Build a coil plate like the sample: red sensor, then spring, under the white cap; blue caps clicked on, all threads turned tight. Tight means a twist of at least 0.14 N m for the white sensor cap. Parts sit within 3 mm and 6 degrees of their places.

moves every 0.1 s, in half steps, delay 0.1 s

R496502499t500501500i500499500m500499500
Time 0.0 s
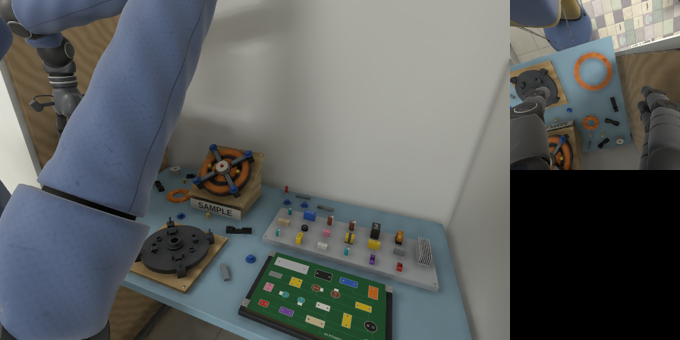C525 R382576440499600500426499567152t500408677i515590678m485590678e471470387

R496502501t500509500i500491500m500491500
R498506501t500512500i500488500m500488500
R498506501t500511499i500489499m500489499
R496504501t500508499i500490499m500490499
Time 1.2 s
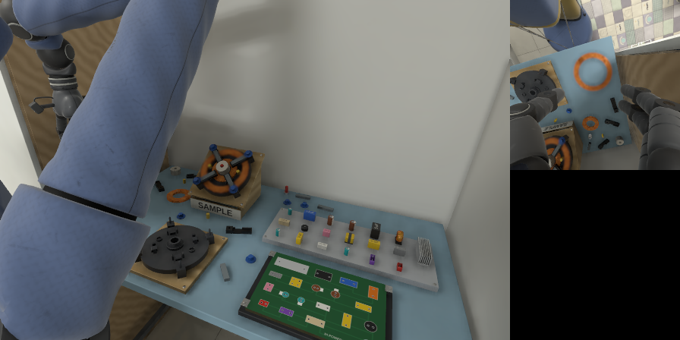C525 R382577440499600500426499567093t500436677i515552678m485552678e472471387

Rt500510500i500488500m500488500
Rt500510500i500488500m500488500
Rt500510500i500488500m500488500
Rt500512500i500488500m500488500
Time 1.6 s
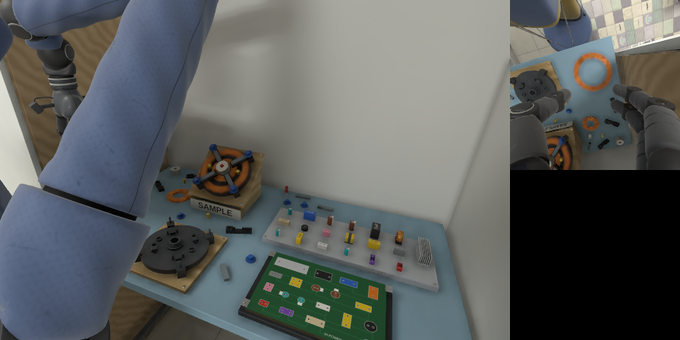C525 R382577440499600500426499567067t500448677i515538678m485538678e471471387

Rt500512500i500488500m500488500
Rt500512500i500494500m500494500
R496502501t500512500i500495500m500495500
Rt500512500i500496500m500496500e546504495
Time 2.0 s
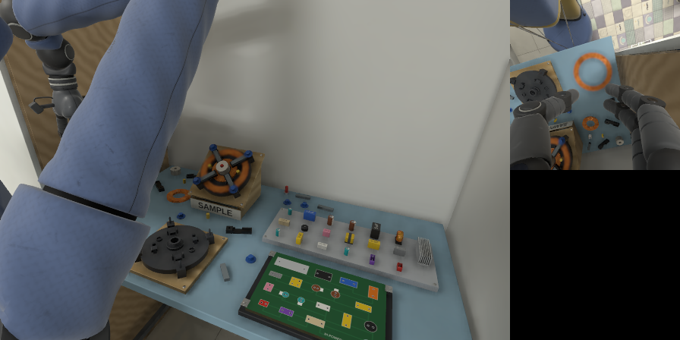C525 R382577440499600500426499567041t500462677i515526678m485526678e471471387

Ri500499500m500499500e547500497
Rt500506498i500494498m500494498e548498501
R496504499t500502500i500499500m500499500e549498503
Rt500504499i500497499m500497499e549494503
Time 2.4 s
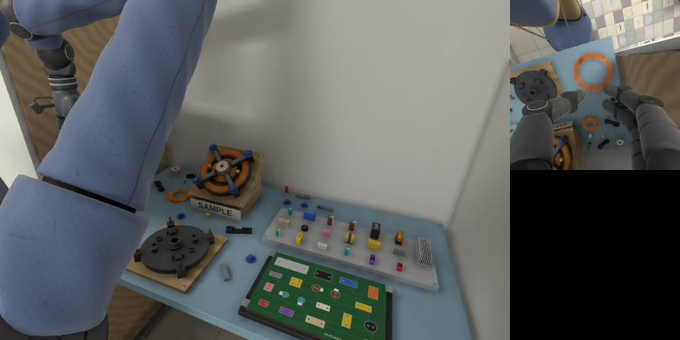C525 R382577440499600500426499567026t500473676i515522677m485522677e472470389

Rt500511497i500493498m500493498e549492505
Rt500500501i500501501m500501501e552492506
R496502501t500501500i500499500m500499500e552490508
Rt500496502i500504502m500504502e550490509
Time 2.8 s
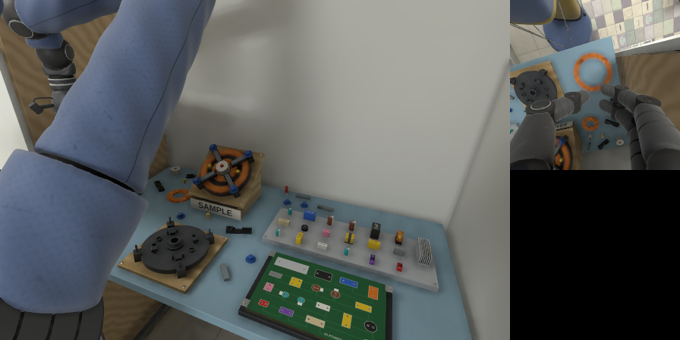C525 R382578440499600500426499567019t500478675i515519677m485519677e472466392

Ri500503501m500503501e550488509
Re550488509
Re550488509
Re550488507
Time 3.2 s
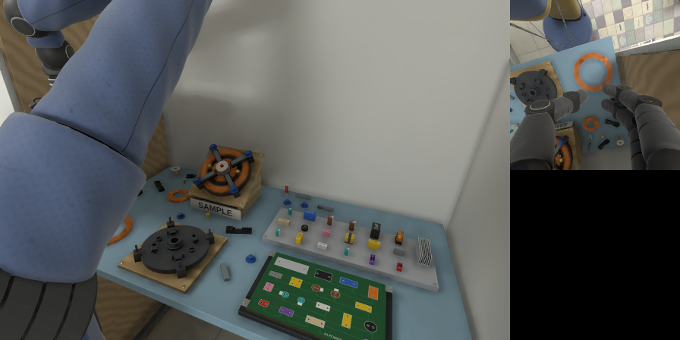C525 R382578440499600500426500567024t500476677i515522678m485522678e472462396

Re550488507
Re550488507
Re550488507
Re550488507
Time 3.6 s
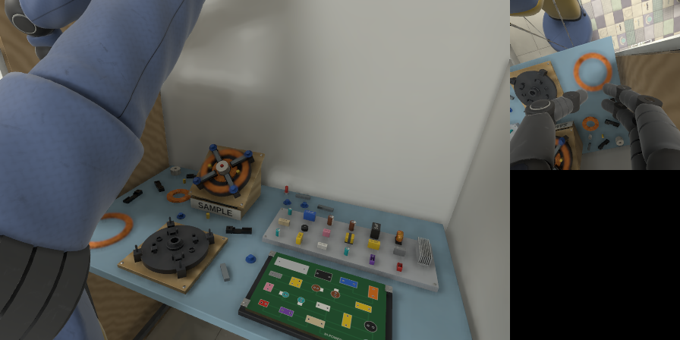C525 R382578440499600500426499567024t500476677i515522678m485522678e472458400

Re547486505
R496500501e547486503
Re549490503
Re550494500
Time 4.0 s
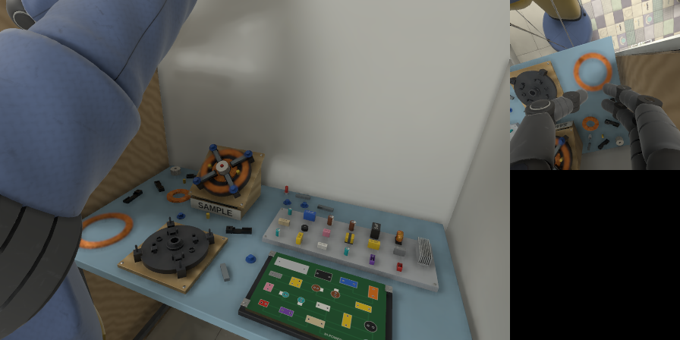C525 R382578440499600500426500567024t500476677i515522678m485522678e472454404

Re549496497
R496498499e548496495
R496498499e550498492
Re549500490
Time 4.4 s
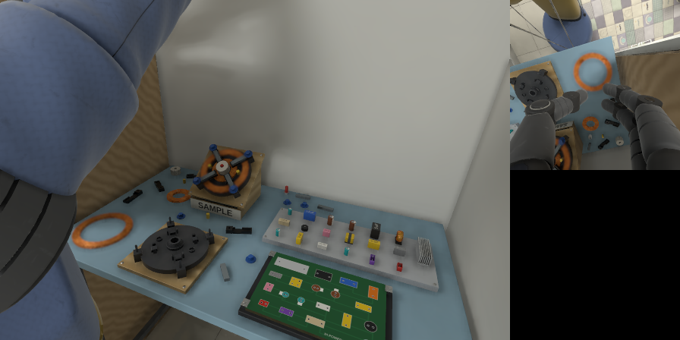C525 R382577440499600500426499567024t500476677i515522678m485522678e472451407

hold
hold
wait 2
R498500501
R502500501 B499501501
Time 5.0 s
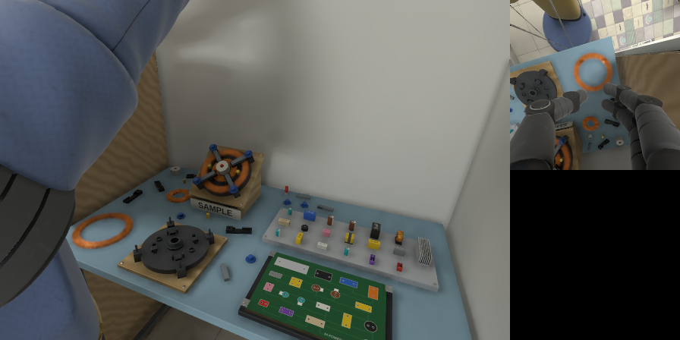C525 R382577440499600500426499567024t500476677i515522678m485522678e471451407

R506502500 B498503502
R510502499 B498504503
R512500499500502500500 B497505503
R518500497 B497507504
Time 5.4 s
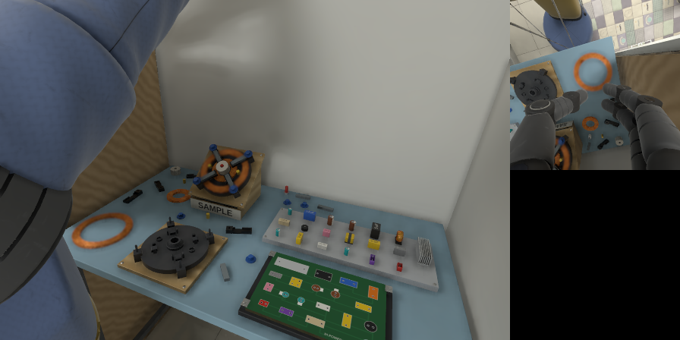C525 R382577440499600500426499567024t500476677i515522678m485522678e472451407

R524500495499502498500 B496508505
R526502497499502498500 B495509506
R527500494500504500500 B494510507
R531500493 B494511507
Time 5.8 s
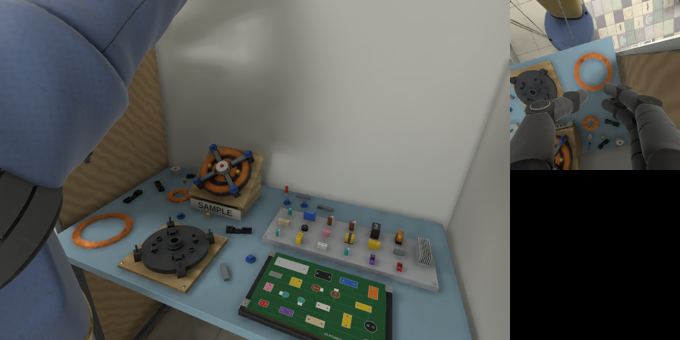C525 R382577440499600500426499567024t500476677i515522678m485522678e472451408

R534500495499502498500 B494512508
R538502493499504498500 B494512508
R538502493e586504465 B493513508
R543502496500504500500e589502462 B492514510
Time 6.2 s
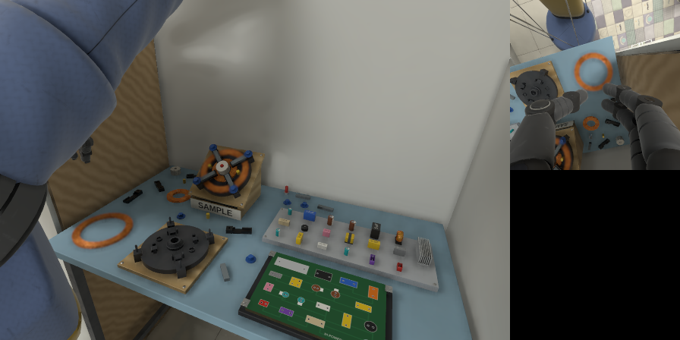C525 R382577439499600500426499568024t500476677i515522678m485522678e472451408

R540504501 B492515510
R540510509498504499500 B491516510
R541512513498504499500 B491516510
R543510511498504499500 B492515510
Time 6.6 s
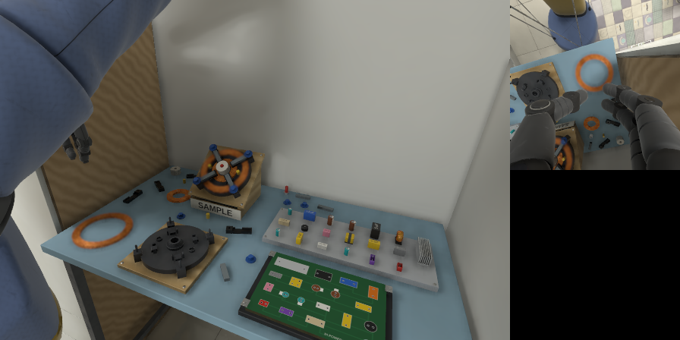C525 R382577438499600501426499567024t500476677i515522678m485522678e470451410

R546504501500504500500 B493514510
R548500493500504500500e608488432 B493514509
R547498489500504500500 B492514509
R541498490499504498500 B492513509
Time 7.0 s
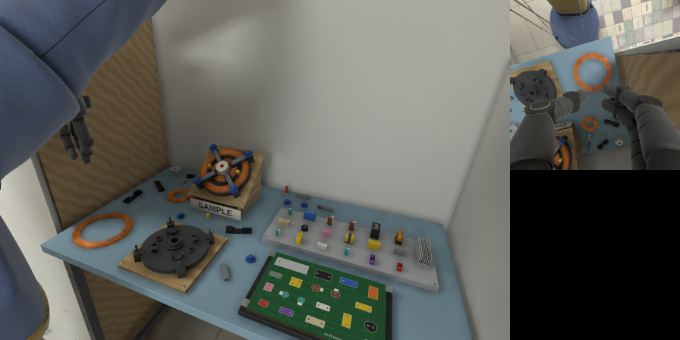C525 R382577440499600500426499567024t500476677i515522678m485522678e469452411

R540500493 B493513509
R538502495499504498500 B493513508
R539502497 B493512508
R534502495500502500500 B494511507
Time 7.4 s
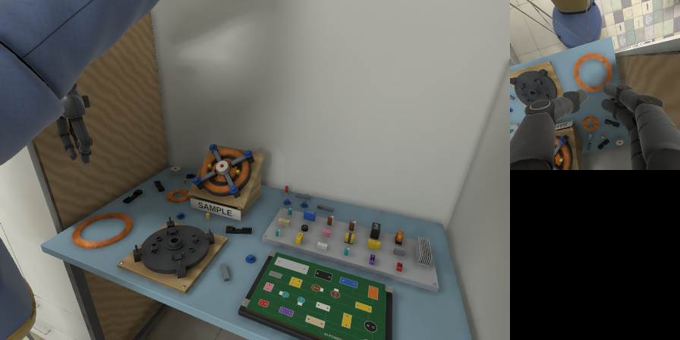C525 R381577440499600500426500567024t500476677i515522678m485522678e469452410

R532500495500502500500 B495511507
R528500496500504500500e589494433 B495510506
R524502497 B495508505
R520502496 B496507505
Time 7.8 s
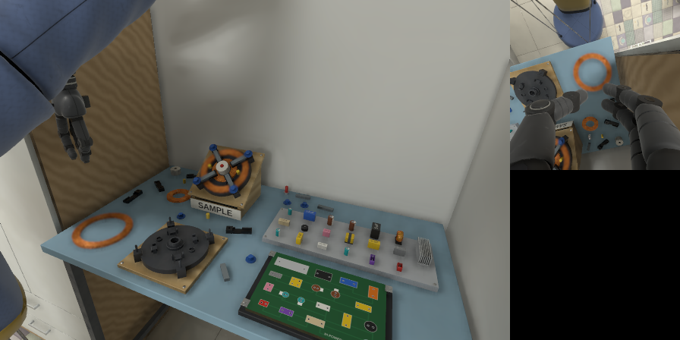C525 R381577440499600500426499567024t500476677i515522678m485522678e468452409

R518500497499502498500 B497506504
R515500500 B497505503
R511500501 B498504503
R504500501 B499503502
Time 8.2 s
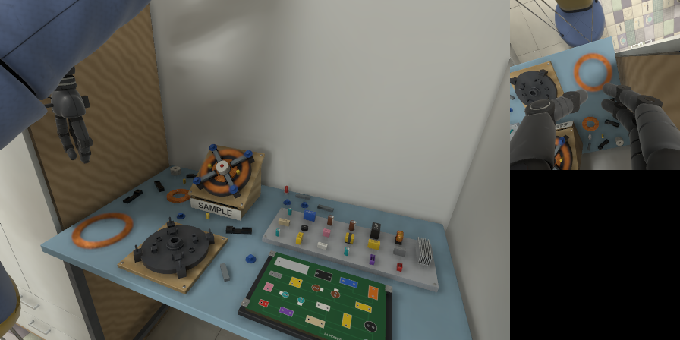C525 R381577440499600500426500567024t500476677i515522678m485522678e468452409

hold
hold
hold
R495502497
